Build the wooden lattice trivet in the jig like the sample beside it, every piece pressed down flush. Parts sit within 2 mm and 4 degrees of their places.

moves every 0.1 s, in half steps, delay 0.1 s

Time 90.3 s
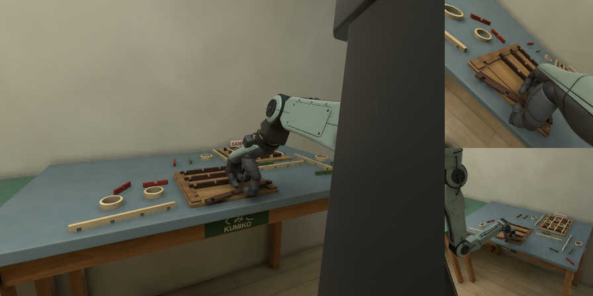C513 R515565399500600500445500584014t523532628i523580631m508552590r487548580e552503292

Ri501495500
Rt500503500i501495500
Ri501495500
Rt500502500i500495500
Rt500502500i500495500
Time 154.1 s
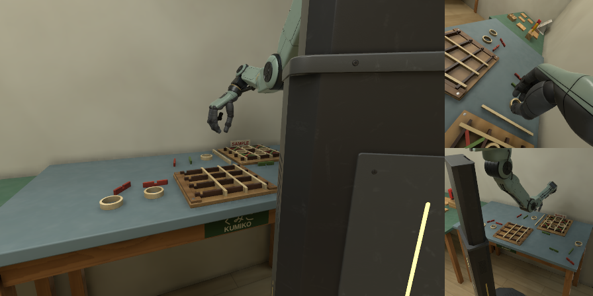C513 R501533493502600500406501465015t519539649i531573650m508573650r487548579e546481424

R495502555
R498500532
R500500513
R500500503501500502500
hold
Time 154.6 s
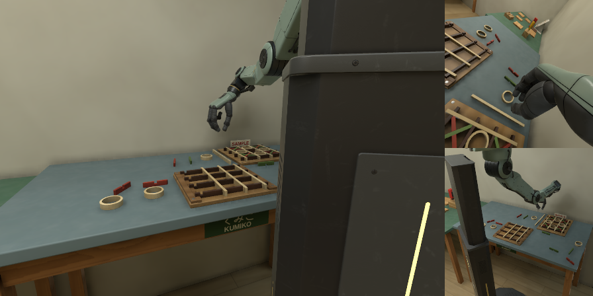C513 R500533504501600500406500465015t519539649i531573650m508573650r487548579e545470436

hold
hold
R500504500
R500514500e500516500
R500530500e500532500
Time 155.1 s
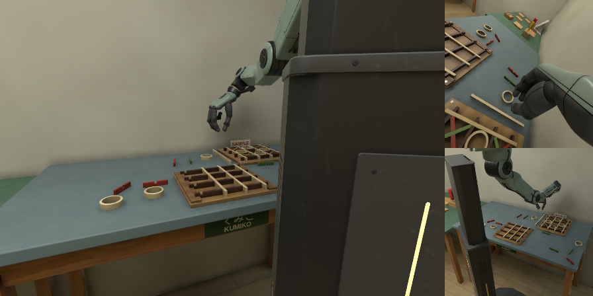C513 R500534504500600500406500465015t519539649i531573650m508573650r487548579e545470436

R502544499e500542500
R500552500e500540500
R500548500e500540500
R500540500e500540500
R500538500e500540500
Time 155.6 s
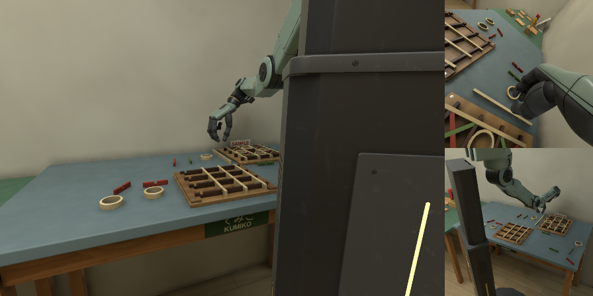C513 R500546504500600500406500465015t519539649i531573650m508573650r487548579e545480436

R500540500e500540500
R500540500e500542500
R500538500e500542500
R500530500e499542498
R500516500e499530498
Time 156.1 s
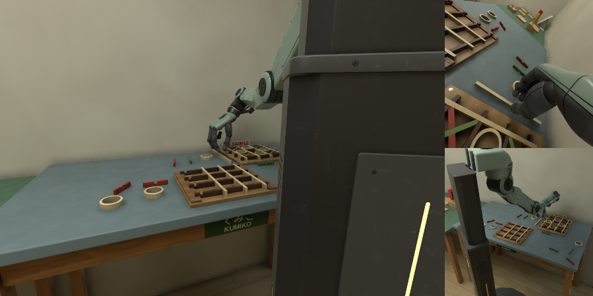C513 R500557504500600500406500465015t519539649i531573650m508573650r487548579e545491436

hold
hold
hold
hold
hold
R500506500
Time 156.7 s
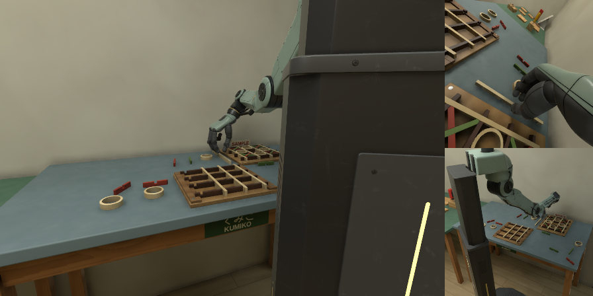C513 R500558504500600500406500465015t519539649i531573650m508573650r487548579e545495436

R502512499
R502516499
R500518500
R500516500
R500512500
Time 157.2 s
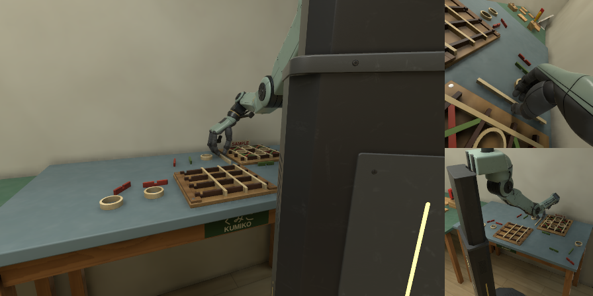C513 R500562504500600500406500465015t519539649i531573650m508573650r487548579e545495436

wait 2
R500500500
hold
Rt500502500m500498500
Rt500505500i500496501m500494500
Rt500505500
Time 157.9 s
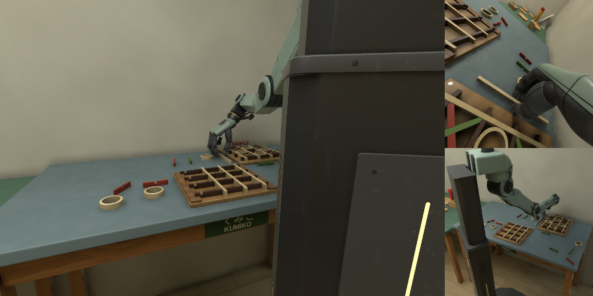C513 R500563504500600500406500465014t519539649i531573650m508573650r487548579e545495436

Rt500505500i500495500m500494500
Rt500503500i500493500m500497500
Rt500500499i500493499m500499499
Rt500503499i500498499m500498499
Rt501508498i499499499m500496499r500500499
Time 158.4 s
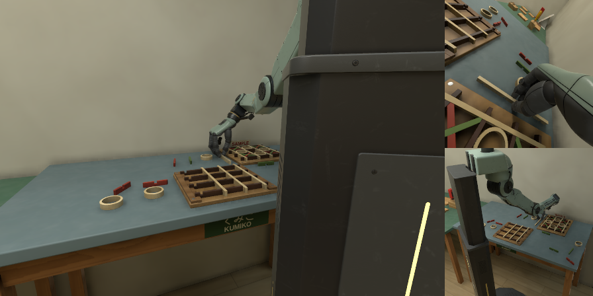C513 R500563504500600500406500465005t519542649i531566651m508567651r487548579e545495436

Rt501509498m500496498r500500496
Ri499498499m500496498
Rr500500496
Rr500500497
hold
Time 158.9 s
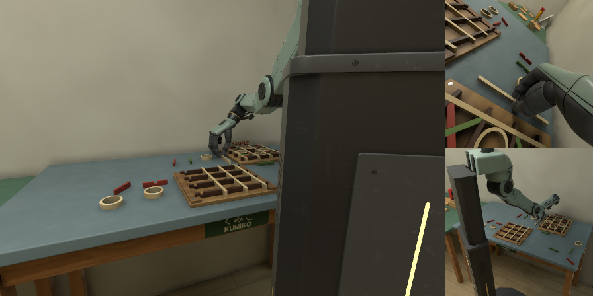C513 R500563504500600500406500465004t520544649i531567650m509567650r487548575e545495436

R500498500r500501497
R500490500
R500478500
R500464500
R500454497
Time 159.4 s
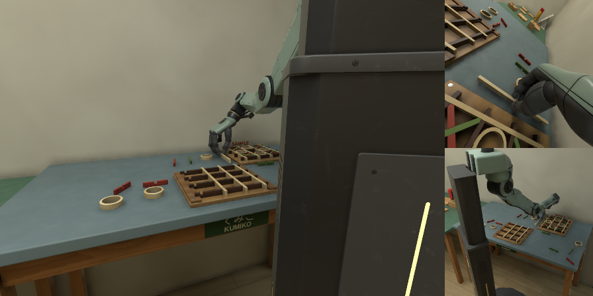C513 R500561504500600500406500465004t520544649i531567650m509567650r487549571e545495436

R497452487
R493456472
R486468447499498498500
R480480424
R476492406
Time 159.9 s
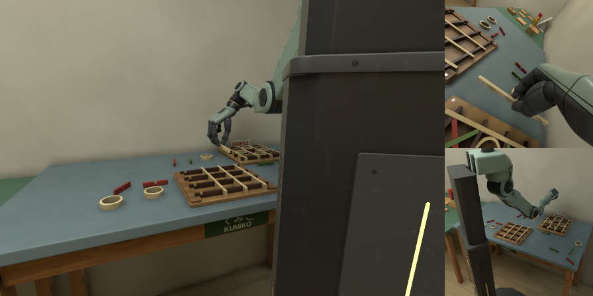C513 R499549498500600501407501464004t520544649i531567650m509567650r487549571e545501430

R474500395498498501500
R471502387
R470502386
R470502386
R470502386
